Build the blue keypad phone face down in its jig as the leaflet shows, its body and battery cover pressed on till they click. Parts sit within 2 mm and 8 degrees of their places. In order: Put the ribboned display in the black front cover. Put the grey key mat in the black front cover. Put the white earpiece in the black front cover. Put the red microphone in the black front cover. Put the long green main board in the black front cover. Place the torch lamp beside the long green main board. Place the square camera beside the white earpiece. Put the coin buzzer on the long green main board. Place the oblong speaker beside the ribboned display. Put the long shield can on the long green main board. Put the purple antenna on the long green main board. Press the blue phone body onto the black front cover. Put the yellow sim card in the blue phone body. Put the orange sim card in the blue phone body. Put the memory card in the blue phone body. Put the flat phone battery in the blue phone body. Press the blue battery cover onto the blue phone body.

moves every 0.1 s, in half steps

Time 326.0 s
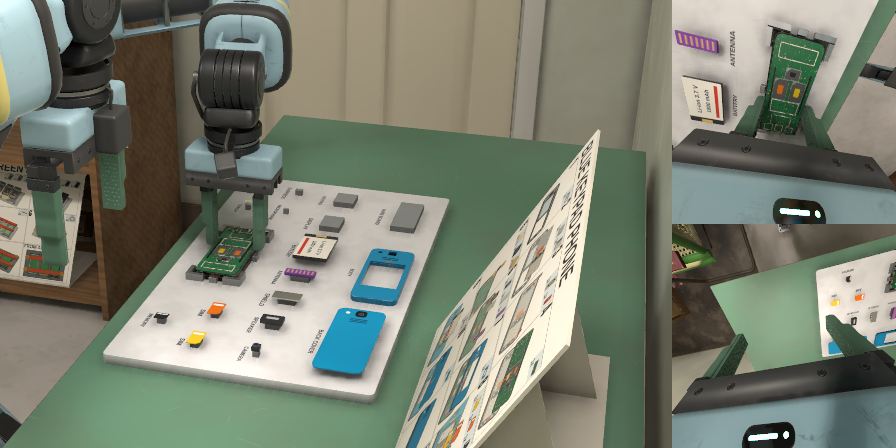C526 R442610481500600500525500597110e401569417 L468657567499600500403499526051e470593644

L500504500
L500504500
L502504501
hold
hold
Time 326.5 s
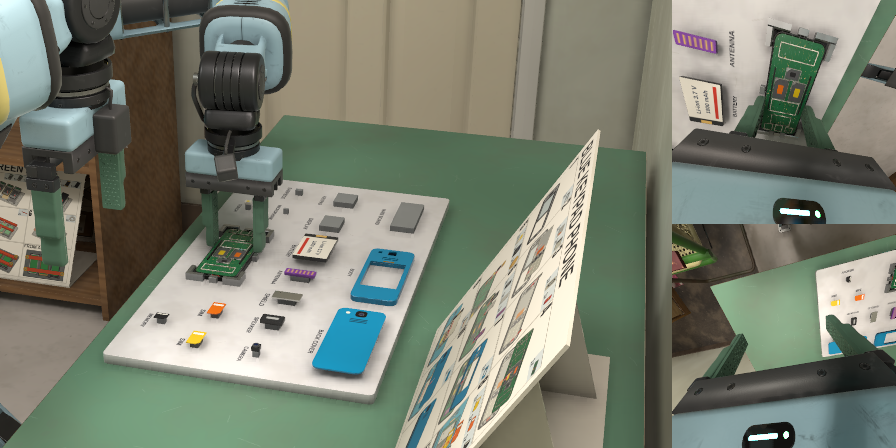C526 R442610481500600500525500597110e401569417 L468658567499600500403499526051e471593644

L500502500500500500504
hold
hold
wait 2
L500498500
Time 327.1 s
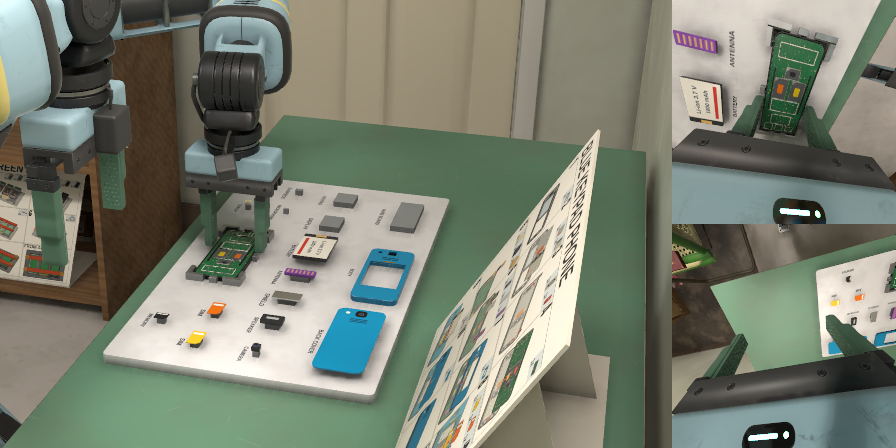C526 R442610481500600500525500597110e401569417 L468658567499600500403499526055e471593644

L500494500500500500504
L500490500
L500490500e499490502
Le499492502
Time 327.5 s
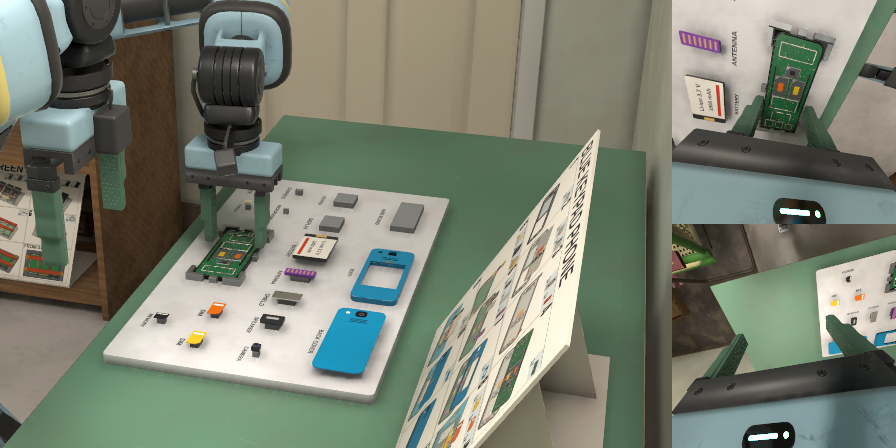C526 R442610481500600500525500597110e401570417 L468656567499600500403499526055e470592644

hold
hold
hold
hold
hold
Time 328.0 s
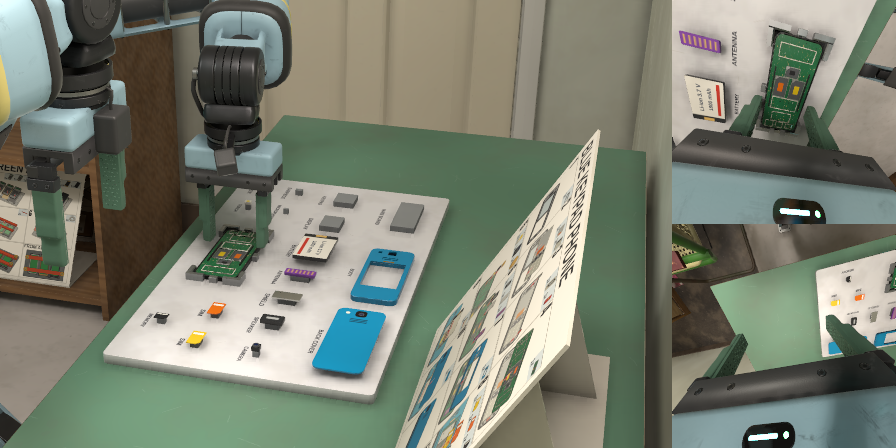C526 R442610481500600500525500597110e401569417 L468656567499600499403499526059e470592644

L501490504500506500500
L502482509500516500460
L502482521500530500460
L502488536500544500464
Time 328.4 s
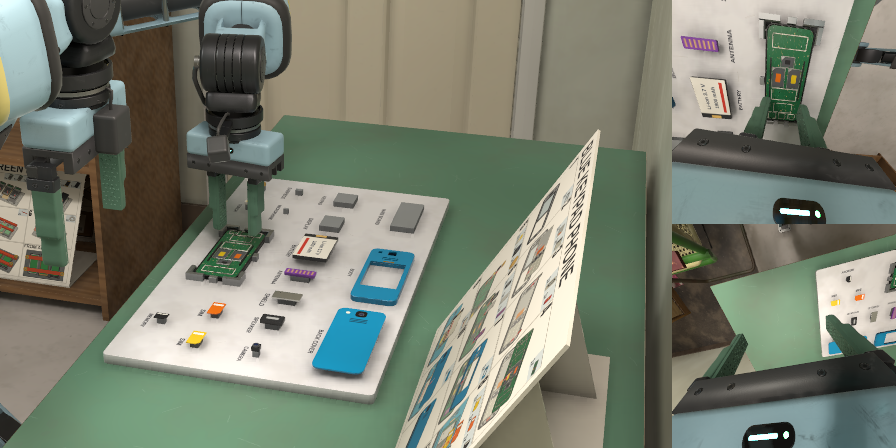C526 R442610481500600500525500597110e401569417 L468653570499600499409499542031e469591646

L504492543500556500500
L504496543500562500500e475496536
L503498540500564500500
L505498539500564500500
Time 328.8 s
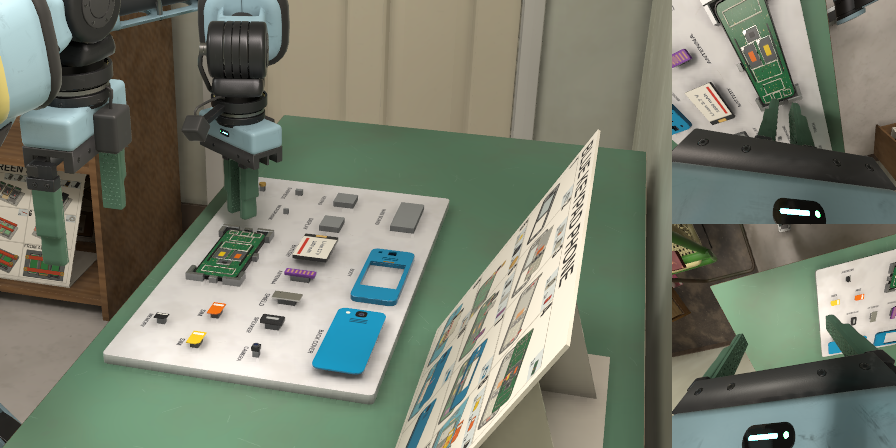C526 R442610481500600500525500597110e401569417 L469652580499600499438500579016e463590656

L505500539502564501500
L503500538500564500500
L503502538500564500500
L505502539500564500500
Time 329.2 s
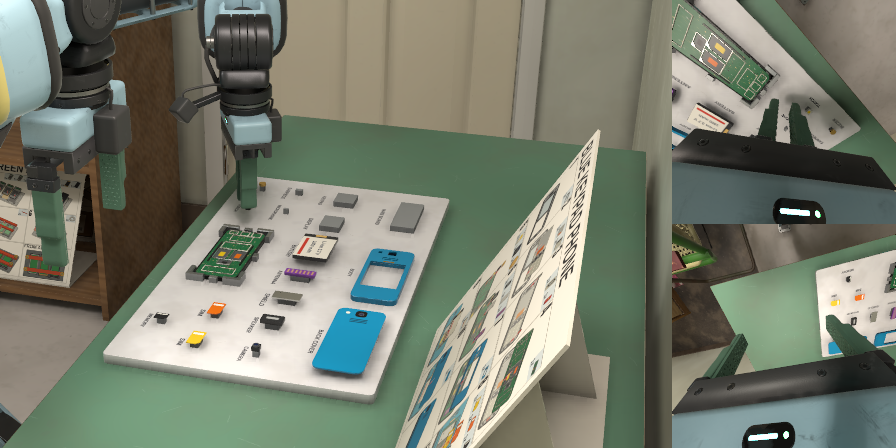C526 R442610481500600500525500597110e401569417 L470652588499600499482500598016e457592663

L505502539500558500500
L503502538500552500500e471498527
L503504534501542498500
L502506528501532498500
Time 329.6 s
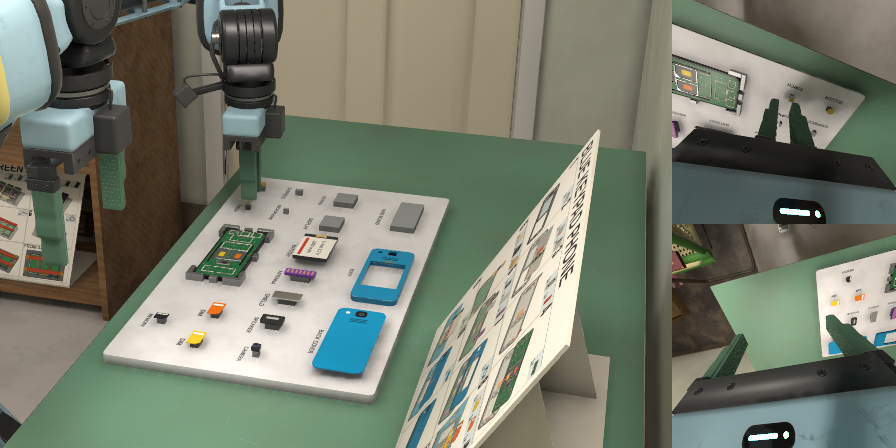C526 R442610481500600500525500597110e401569417 L471653596500600499518501598016e451593670

L503510518502520501500
L502512507502510501500
L501510502500504500500
hold
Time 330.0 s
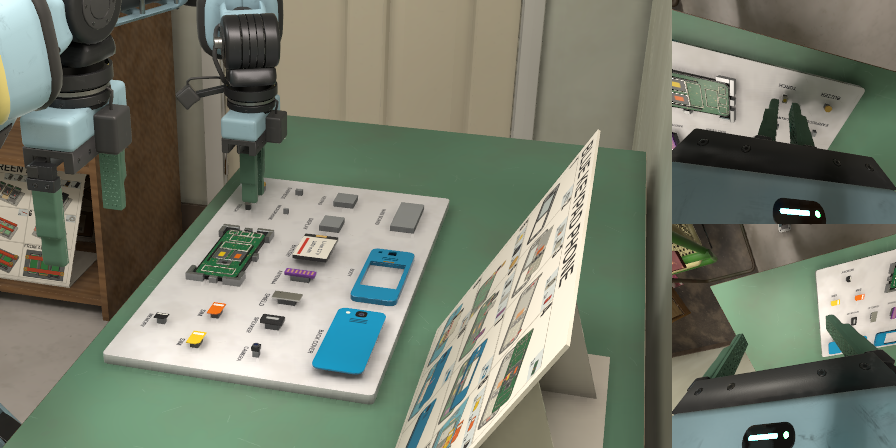C526 R442610481500600500525500597110e401569417 L472655598499600500526500597016e449594671

L500500500500500500500
hold
L500500500
L500504500
L498508499
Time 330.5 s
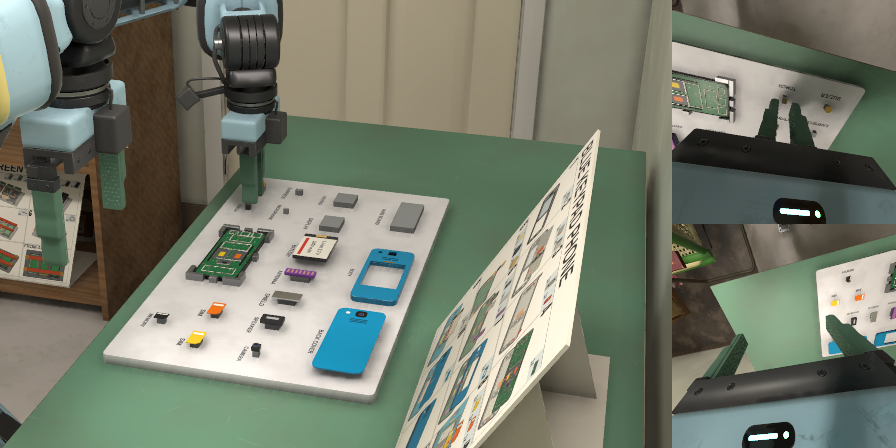C526 R442610481500600500525500597110e401569417 L472656598499600500526500597016e449594671

L498510499
L500508500
hold
hold
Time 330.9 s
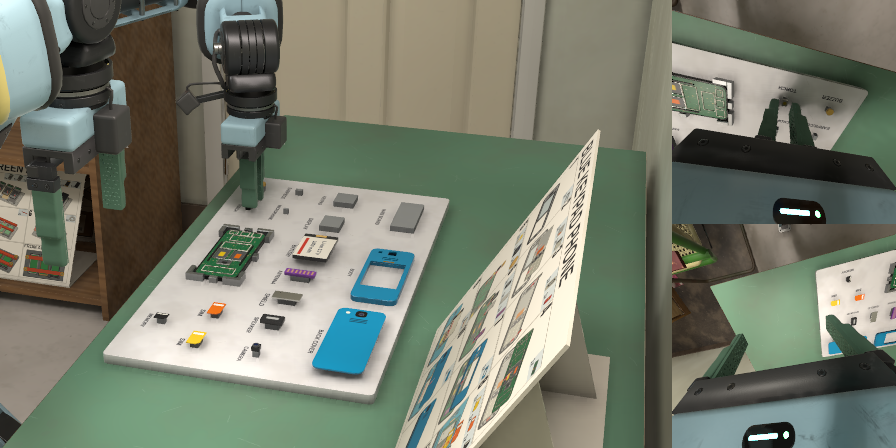C526 R442610481500600500525500597110e401569417 L471657598500600500526500597016e449595671

L500500500500500500491
hold
hold
hold
hold
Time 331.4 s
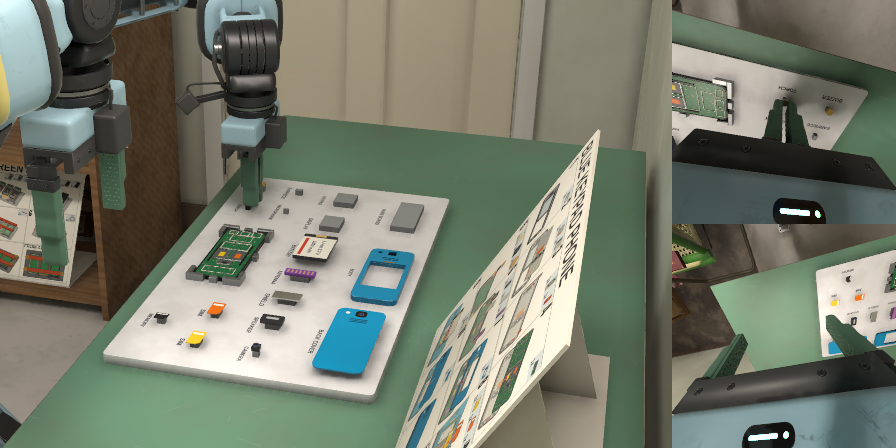C526 R442610481500600500525500597110e401569417 L471657598500600500526500597006e449595671

L500500500500500500497
hold
hold
L501488498500500500507
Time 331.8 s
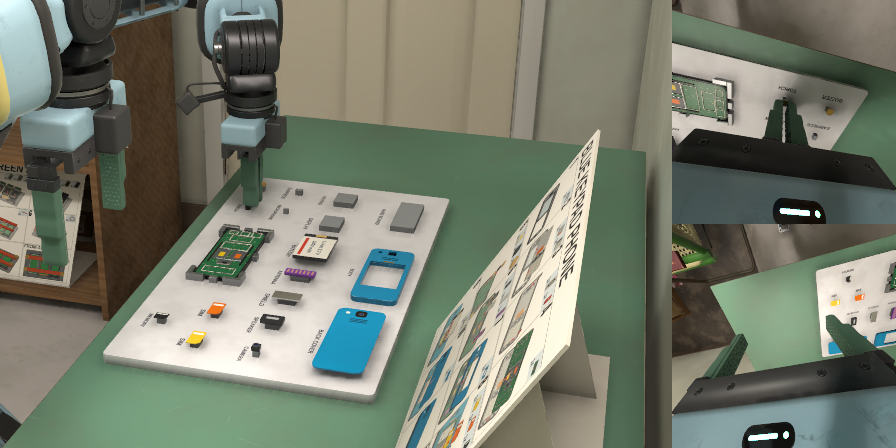C526 R442610481500600500525500597110e401569417 L471657598499600500526500597006e449595671

L498476491
L496474465
L491480439
L489490424e560482438
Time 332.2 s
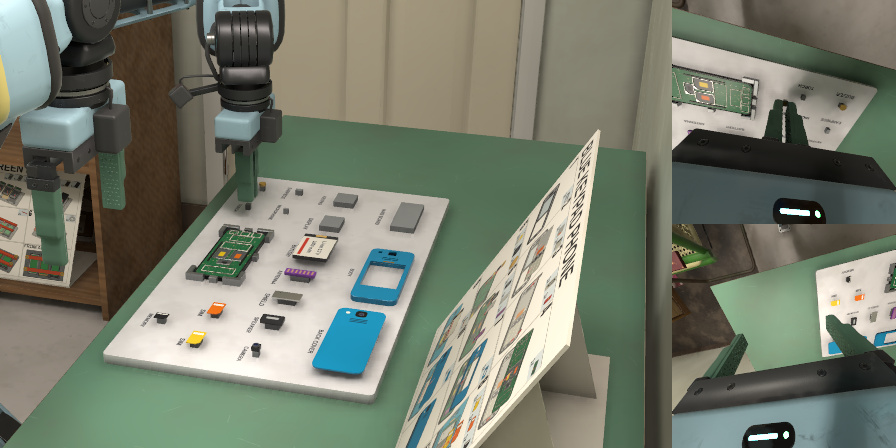C526 R442610481500600500525500597110e401569417 L470652588500600500526500597006e455593666

L489500424
L493512440
L494520457
L496522478
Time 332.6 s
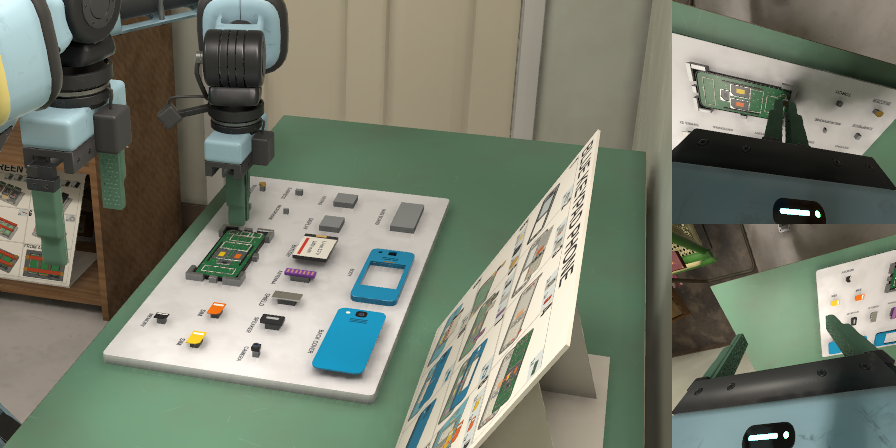C526 R442610481500600500525500597110e401570417 L468655576499600500526500597006e465592654

L500518494500502500500
L500510500
hold
L500500500
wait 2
L500502500
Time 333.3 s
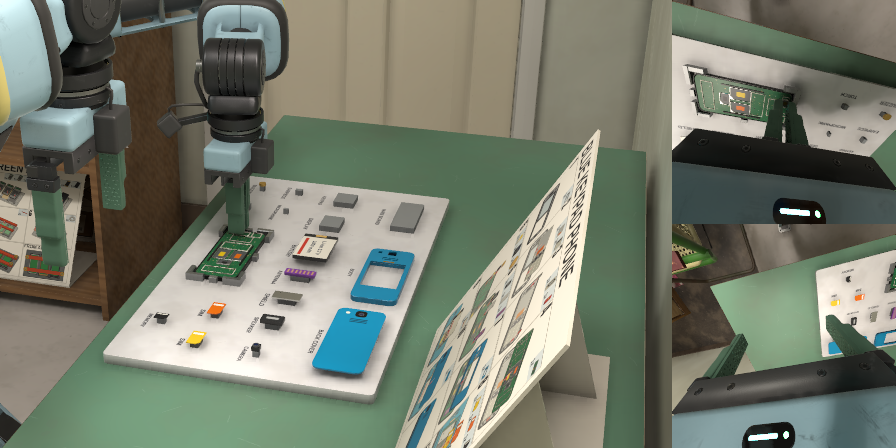C526 R442610481500600500525500597110e401570417 L468656576499600500526500596006e465593653

L500504500
L500504500
L500504500
hold
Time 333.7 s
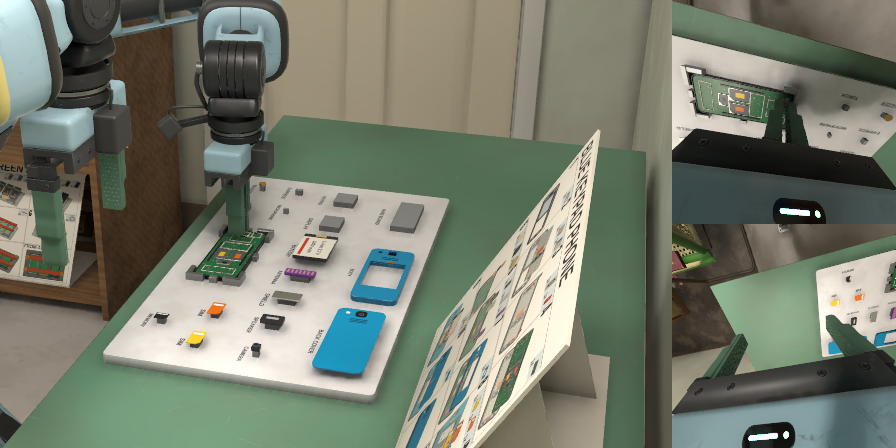C526 R442610481500600500525500597110e401570417 L468657576499600500526500596006e466593653

hold
L500502500500500500510
L500502500500500500504
hold
hold
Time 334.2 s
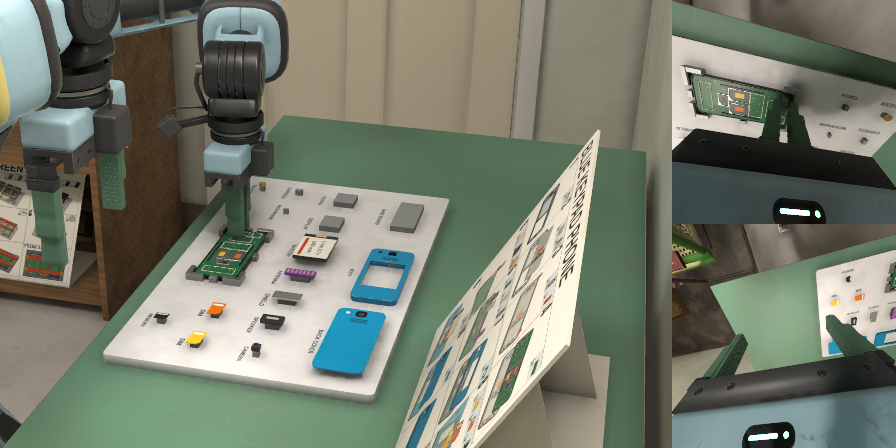C526 R442610481500600500525500597110e401570417 L468657576499600500526500596010e466593653

L500500500
L500498500
L500494500500500500504
L500490500
L500490500
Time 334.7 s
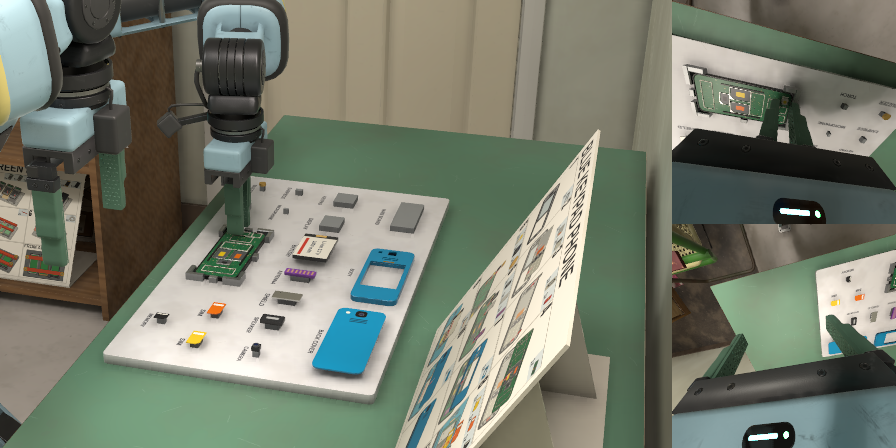C526 R442610481500600500525500597110e401570417 L468656576499600500526500596014e466593653

L500494500
hold
hold
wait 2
L502492494500500500504
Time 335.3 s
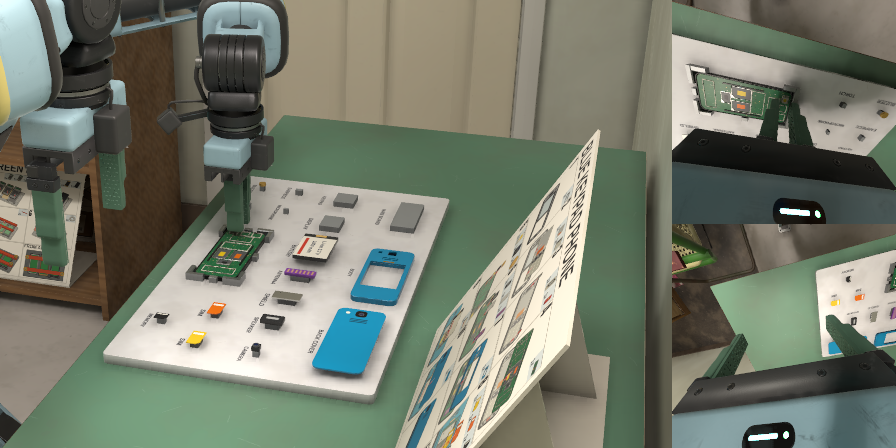C526 R442610481500600500525500597110e401570417 L468655576499600500526500596014e465593653

L503484482
L507484456
L510488430e536488433
L514494410e541486410
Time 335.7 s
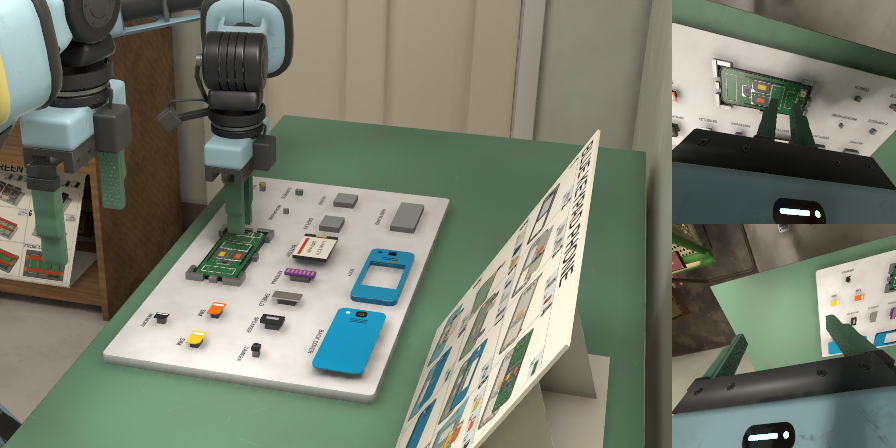C526 R442610482500600500525500597110e401569417 L469652567499600501527500596018e470591644

L515498400e539494403
L513502398e532498397
L514500396498498499500
L516500396
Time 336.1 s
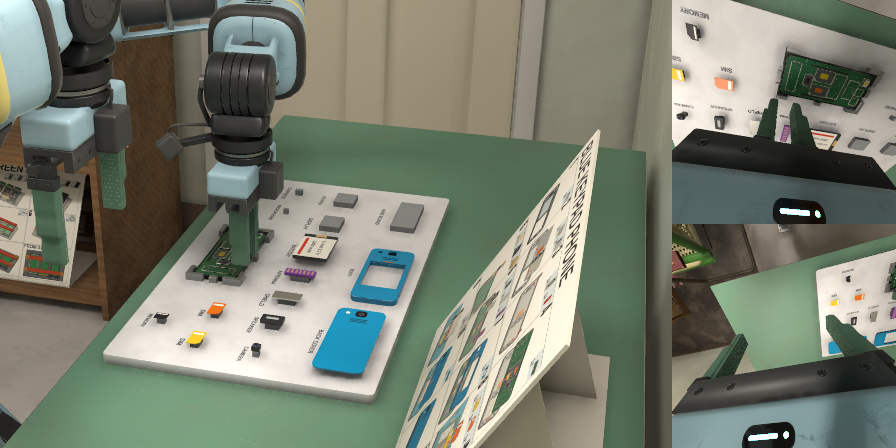C526 R442610481500600500525500597110e401569417 L473652545499600501526500597018e477589621

L515502398
L515500398
L515498400
L514500410
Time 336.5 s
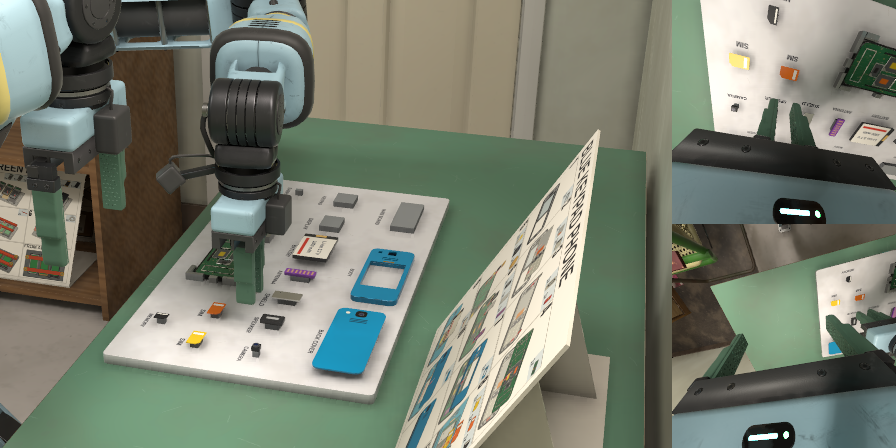C526 R442610481500600500525500597110e401569417 L476652522499600500526500597018e478591599

L513502420
L511502434e488500436
L508504450e488496449
L507508471e493504469
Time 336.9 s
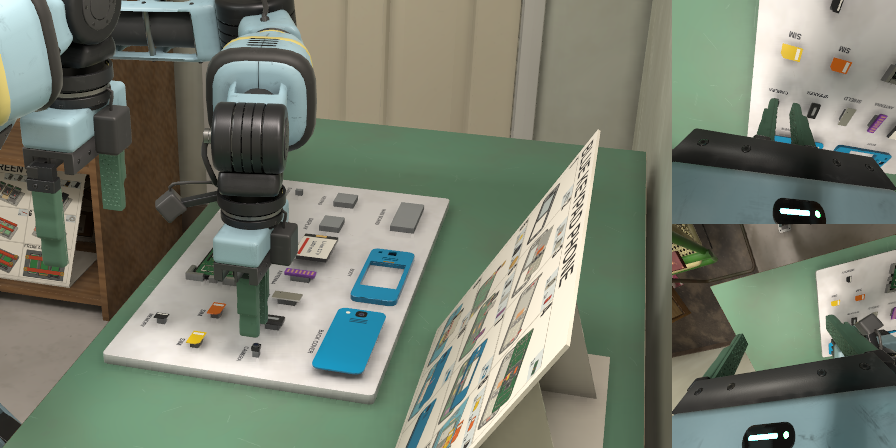C526 R442610481500600500525500597110e401569417 L478653508499600501526500597018e475592584

L504510487
L503510497
L502504501
hold
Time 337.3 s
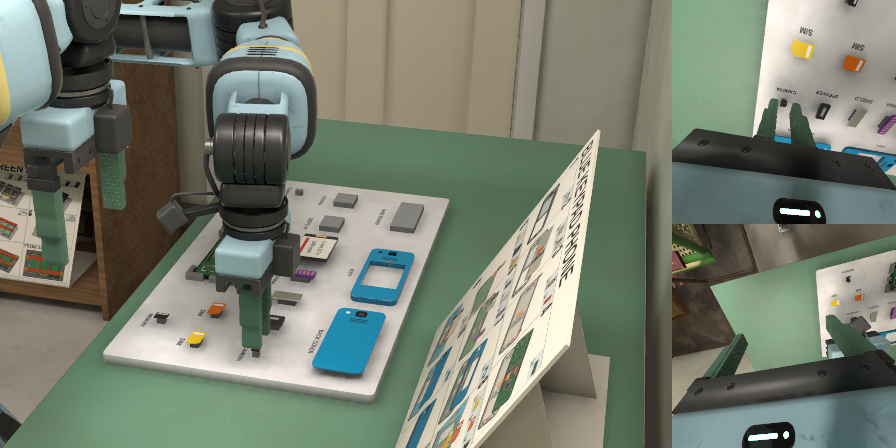C526 R442610481500600500525500597110e401569417 L478654506499600500526500597018e475593583

hold
L500506500
L500510500
L500512500
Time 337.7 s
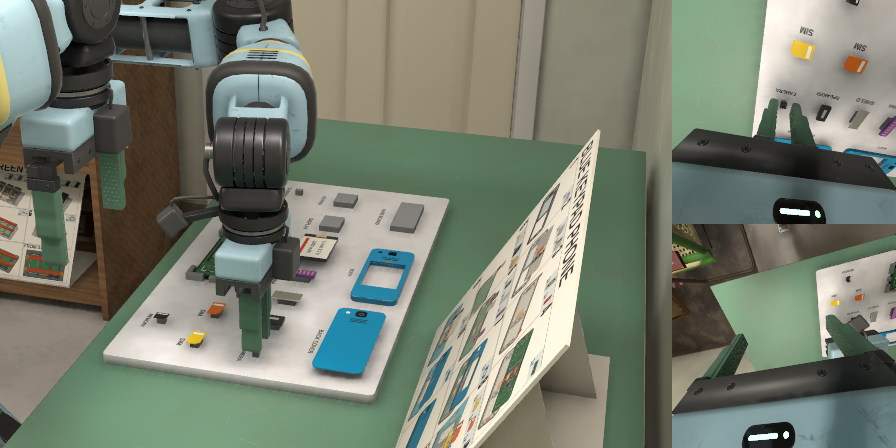C526 R442610481500600500525500597110e401569417 L478656506499600500526500597018e475593583

L501510498
L500506500
L500502500
hold
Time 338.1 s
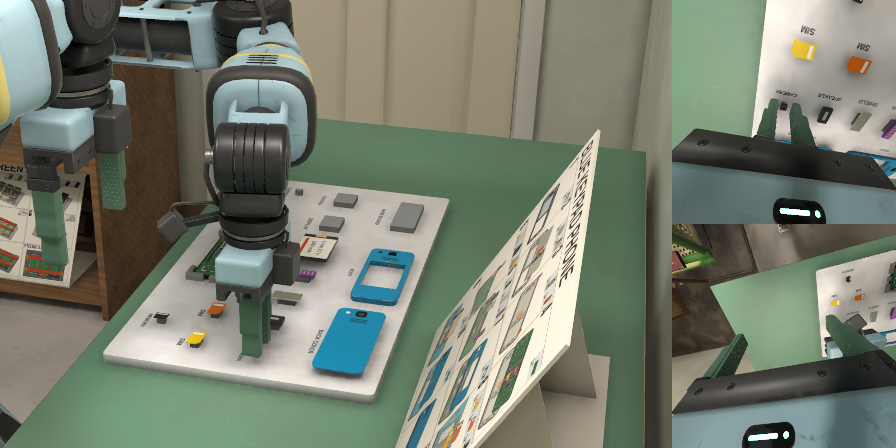C526 R442610481500600500525500597110e401569417 L478657506499600500526500597018e475594582

L500500500500500500490
hold
L500500500
hold
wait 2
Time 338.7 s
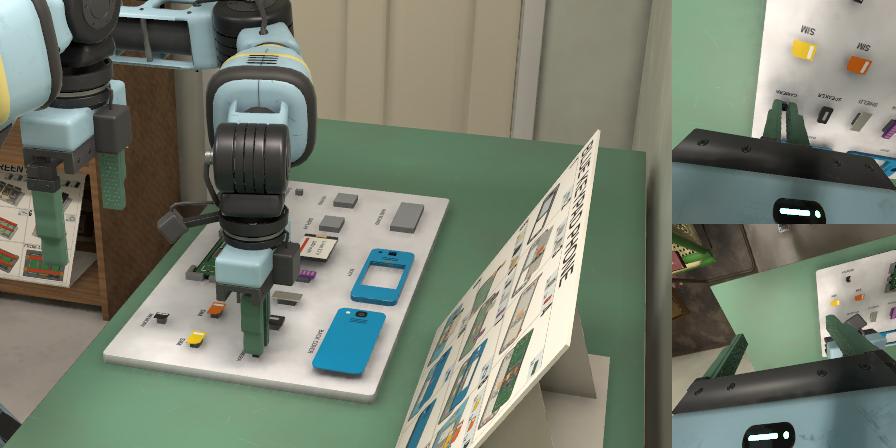C526 R442610481500600500525500597110e401569417 L478657506499600500526500597008e475594582

L499488502
L499476510
L495474538
L492480569
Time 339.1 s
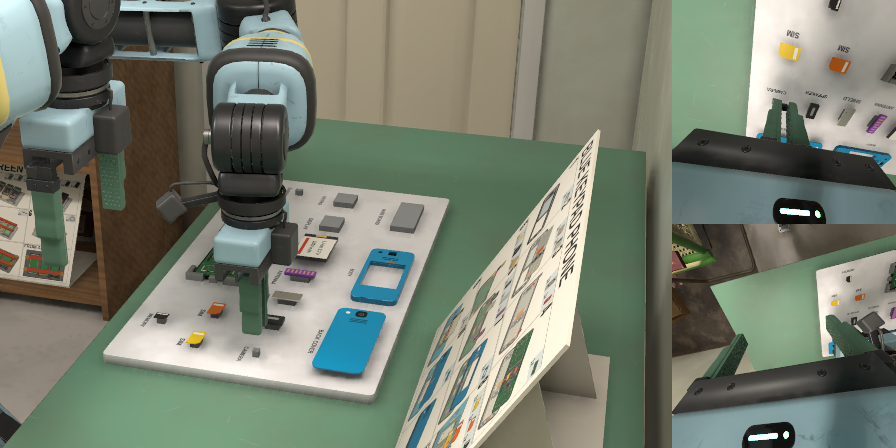C526 R442610481500600500525500597110e401569417 L477653511500600500526500597008e476592586

L490488591
L489494603
L487500607e505492606
L487502607e497490603
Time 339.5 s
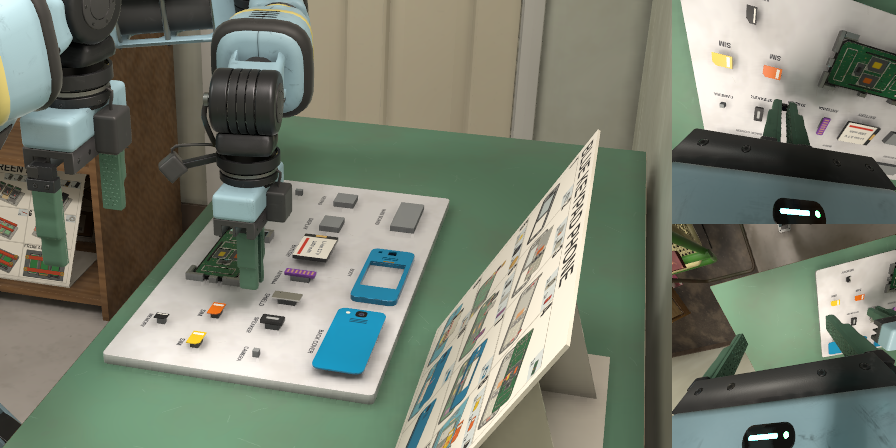C526 R442610481500600500525500597110e401569417 L475652534500600499526501597008e479590608

L487500607
L488498605
L487502607
L486502604
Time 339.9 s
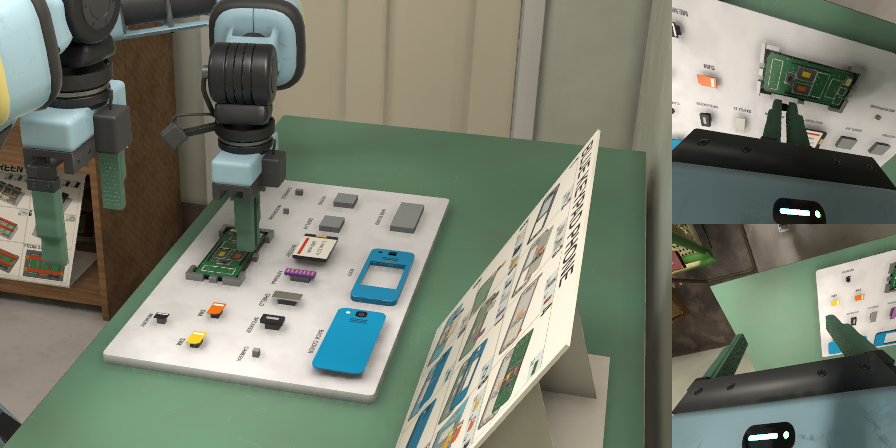C526 R442610481500600500525500597110e401569417 L473651557500600499526501597008e475590631

L488504597
L490506583e463502583
L492512564e468502559
L495518546
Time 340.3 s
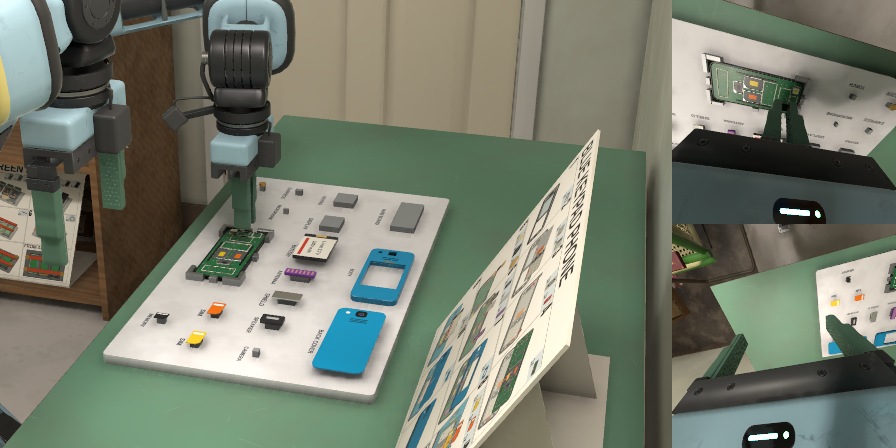C526 R442610482500600500525500597110e401570417 L471653573500600499526501597008e467591649

L498520527
L499520510
L500510500
hold
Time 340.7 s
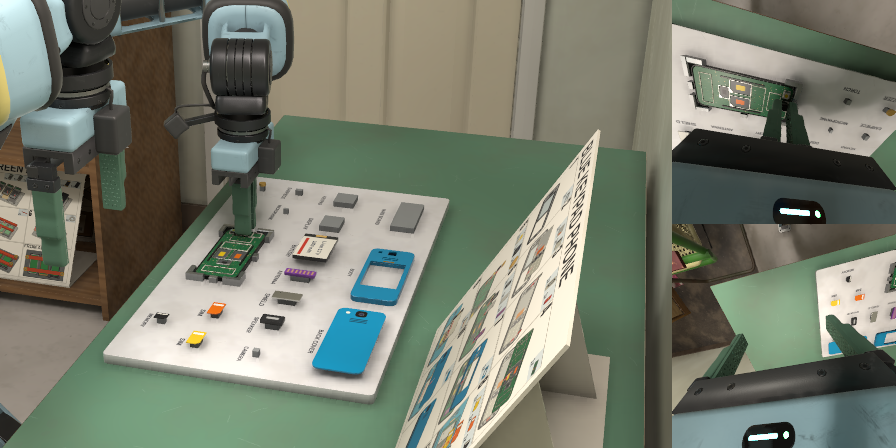C526 R442610481500600500525500597110e401569417 L470656576499600500526500597008e466593652

hold
hold
L500504500
L500506500
L500506500
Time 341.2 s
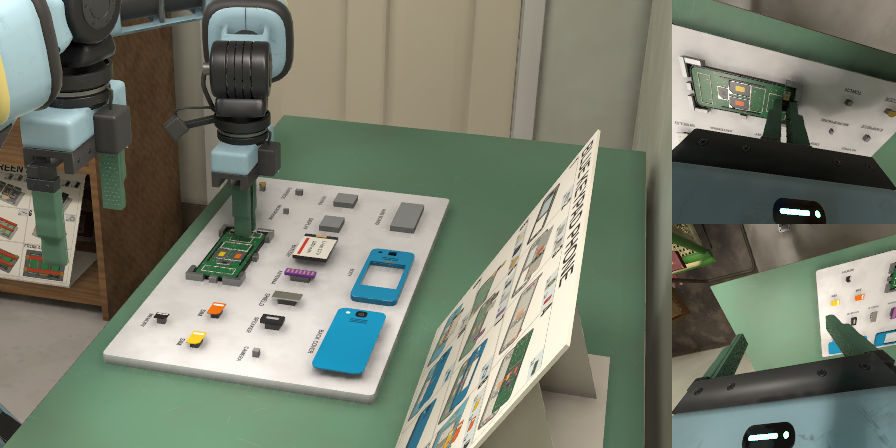C526 R442610481500600500525500597110e401569417 L470657576499600500526500597008e466593652

hold
L500502500
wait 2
L500500500500500500504
hold
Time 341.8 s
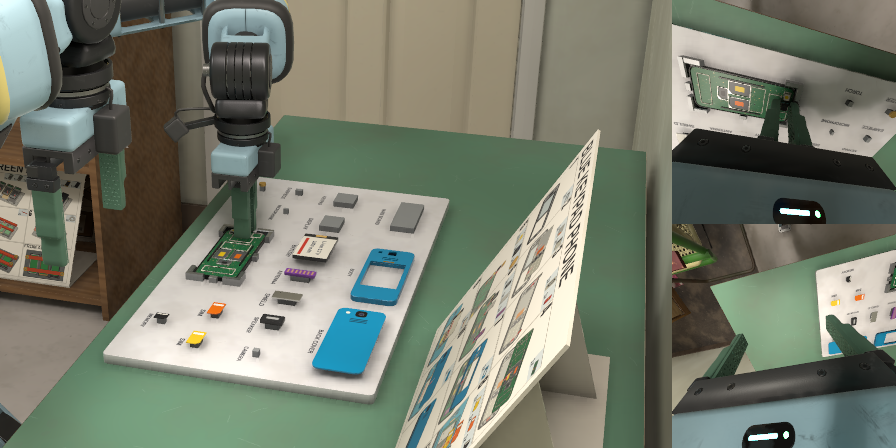C526 R442610481500600500525500597110e401569417 L470658576500600500526500597012e466593652

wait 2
L500498500
L500494500
L500492500500500500504
L500492500
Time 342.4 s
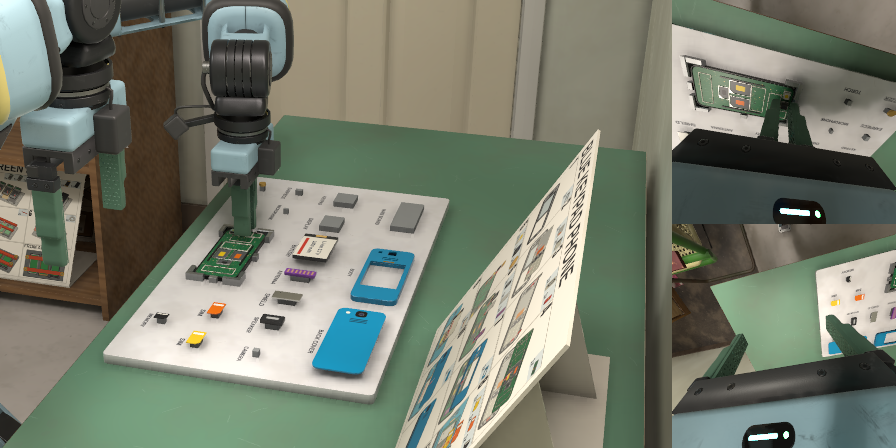C526 R442610481500600500525500597110e401569417 L470657576499600500526500597016e466593652

L500492500
hold
hold
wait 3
L500492506
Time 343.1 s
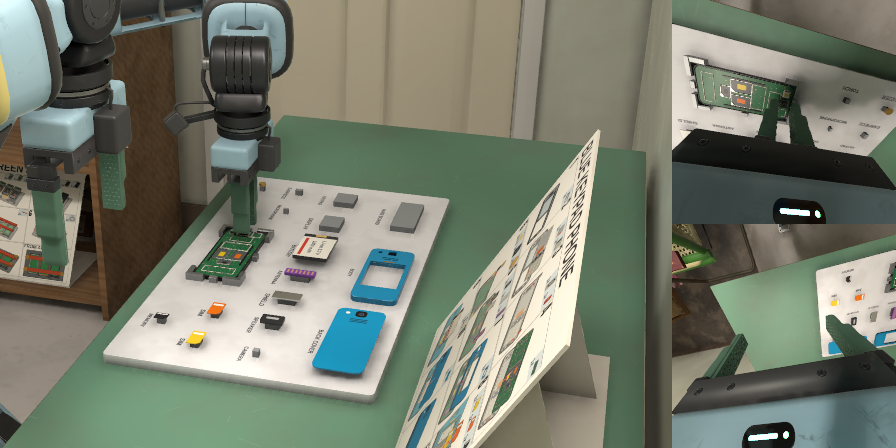C526 R442610481500600500525500597110e401569417 L470656576499600500526500597016e466593652

L503482520500500500503
L505482545
L506488573
L508494594
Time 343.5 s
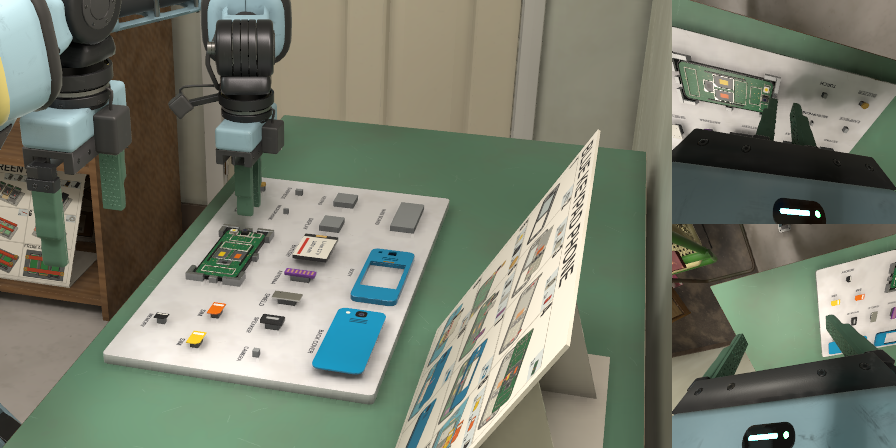C526 R442610481500600500525500597110e401569417 L471652585500600500526500597019e459592661

L509498603
L507502596
L506504585
L507506569
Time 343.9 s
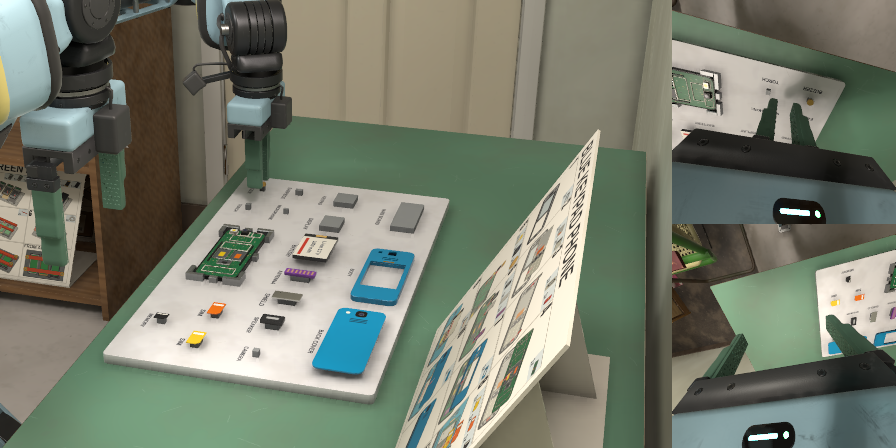C526 R442610482500600500525500597110e401569417 L473652606500600499526501597019e442595677

L505510554
L502514530
L500514513
L501508504
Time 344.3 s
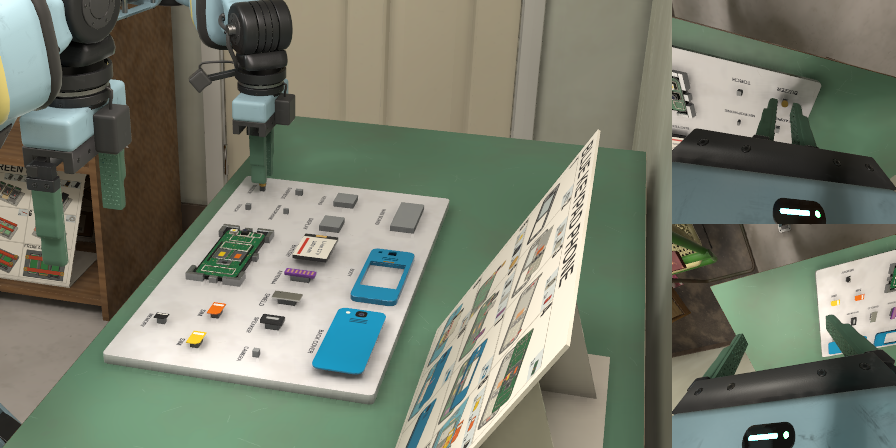C526 R442610481500600500525500597110e401569417 L474655613500600500526501597019e436597681

hold
hold
L501498498500494500500
L501498498500488500500
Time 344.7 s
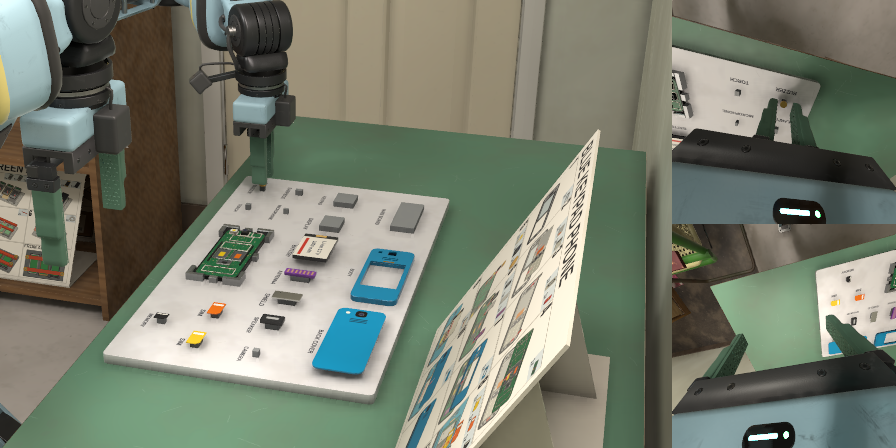C526 R442610481500600500525500597110e401569417 L474655614500600500524500597019e436597681

L500498500500482500500
L502500501500478500500
L502502501500482500500
L501504498500490500500
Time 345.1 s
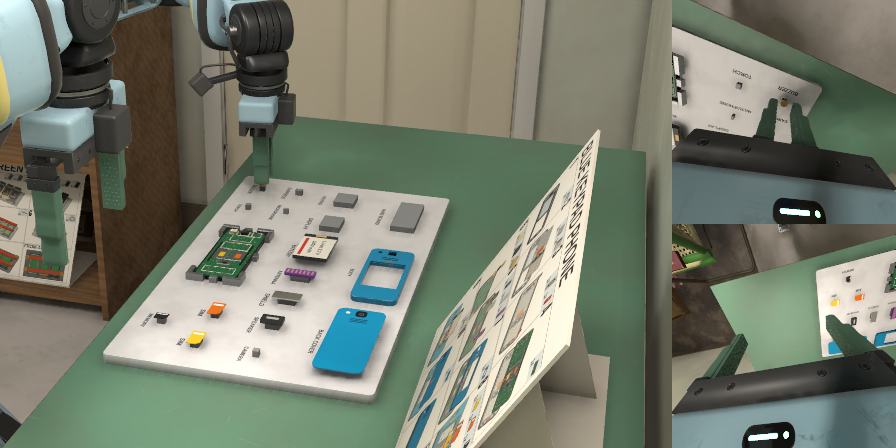C526 R442610481500600500525500597110e401569417 L474655614500600500510500599019e436597680

L500502500
hold
hold
hold
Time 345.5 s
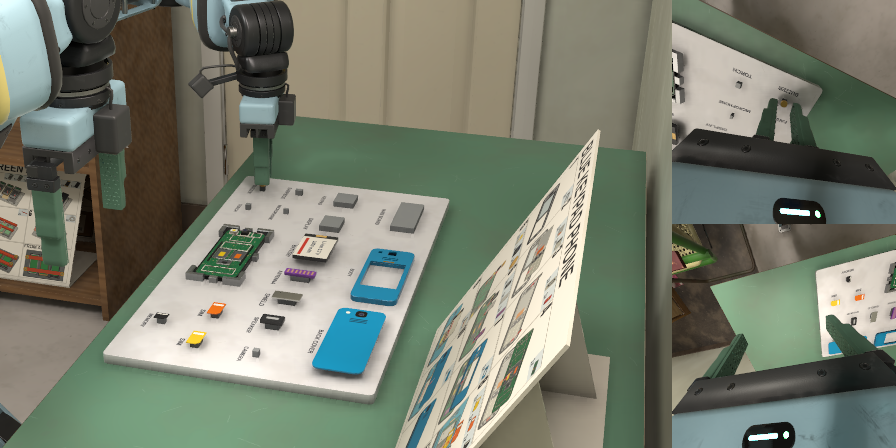C526 R442610481500600500525500597110e401569417 L474655614500600500509500600019e436597680

L500504500500486500500
L500508500500472500500e502496501
L500510500500480500500e502492501
L500506500e500496500
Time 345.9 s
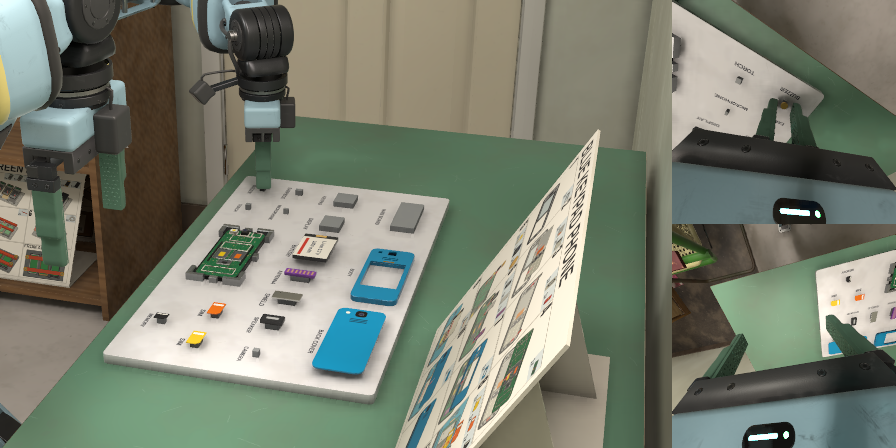C526 R442610481500600500525500597110e401569417 L474657614500600500496500600019e436596680

L500504500e500502500
hold
L500500500500500500489
hold
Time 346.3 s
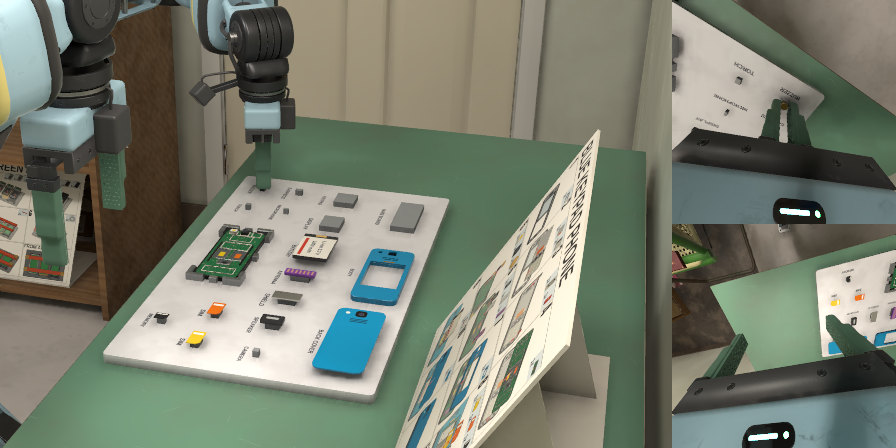C526 R442610481500600500525500597110e401569417 L474657614500600500496500600009e436596680

hold
hold
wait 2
L500490500
L500480494500502500500
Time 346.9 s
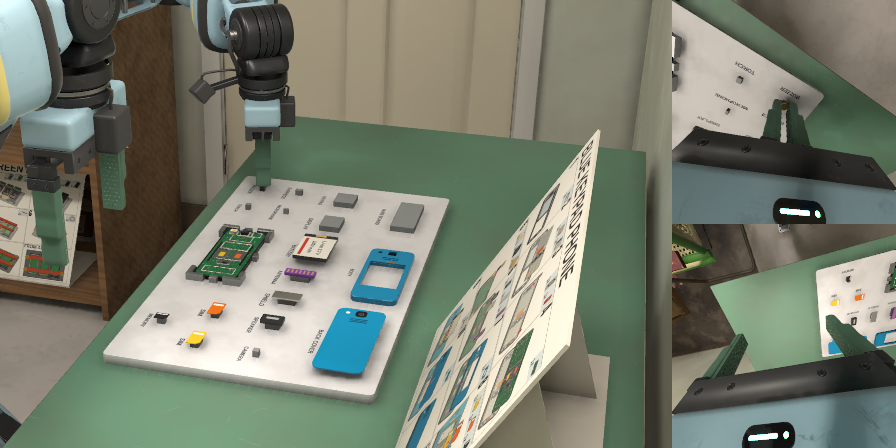C526 R442610481500600500525500597110e401569417 L474656613500600500496500600009e436596680

L500476471500506500500
L502478444500510500500
L500486421500516500500
L502494409500522500500
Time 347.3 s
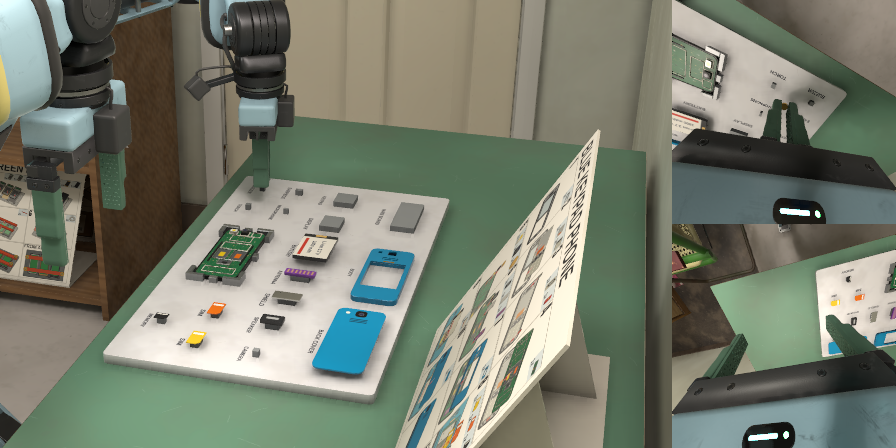C526 R442610481500600500525500597110e401569417 L474652600500600500506500600009e446594674

L500498406500524500500
L502500409500522500500e570484431
L501502419500518500500e559486434
L501506432500514500500e547492439
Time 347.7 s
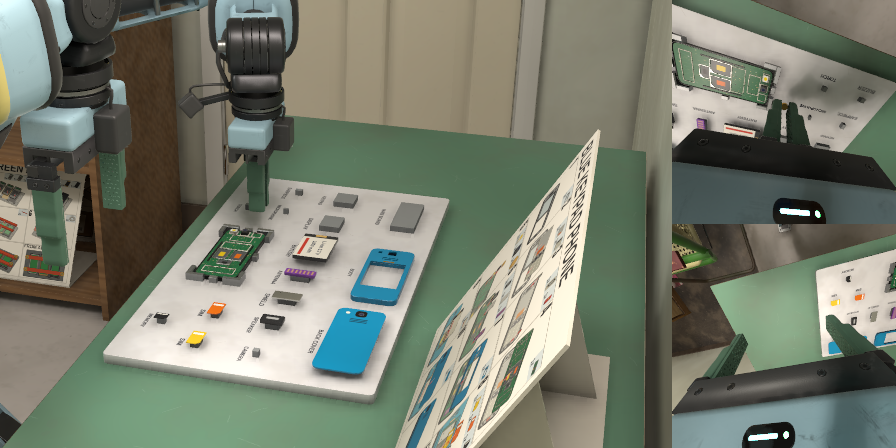C526 R442610481500600500525500597110e401569417 L474652581500600501521499598009e461591659

L501514448498512501500
L501518463498508499500
L499520481
L500514494
